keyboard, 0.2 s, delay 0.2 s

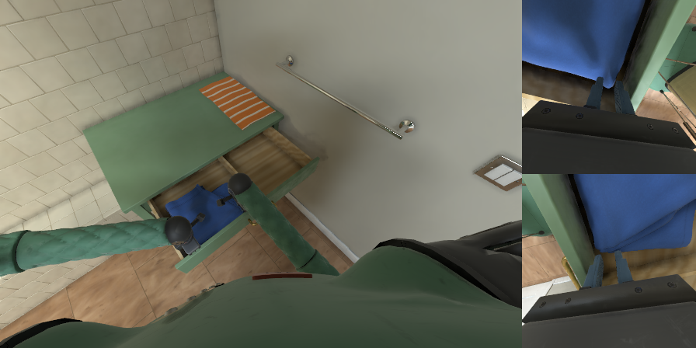R -85 831 388, -6 100 7, -65 -9 75, 22. L -275 833 223, -6 100 7, 65 9 -75, 22. Base. Camera 1606, 0 83 56, 100 0 0

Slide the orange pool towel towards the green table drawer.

R> a13 r32 w15 L> a13 r33 w15
